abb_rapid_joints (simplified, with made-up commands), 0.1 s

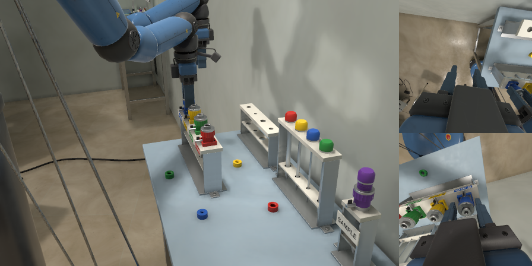R joints -51 30 62 0 -91 -123, 411 202 171, 0 1 -100, 9 100 1, 45. L joints 25 19 88 0 -108 -29, 506 411 225, 0 0 -100, -7 -100 1, 40. Torso joints 834. Base. Camera 192 -887 584, 20 88 -43, 97 -24 -4
T_ROB_R: MoveAbsJ [-51.5,30.0,61.7,0.2,-91.2,-123.2], v10, fine, tool0;
T_ROB_R: g_MoveTo 45.5;
T_ROB_L: MoveAbsJ [24.7,19.4,88.1,0.2,-107.8,-28.7], v10, fine, tool0;
T_ROB_L: g_MoveTo 40.1;
Set_torso [834.5];
Set_base [0.0,0.0,0.0];

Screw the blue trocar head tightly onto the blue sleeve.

T_ROB_R: MoveAbsJ [-51.4,30.2,61.3,0.4,-91.2,-152.8], v20, fine, tool0;
T_ROB_R: g_MoveTo 31.5;
Set_base [0.1,0.2,0.0];
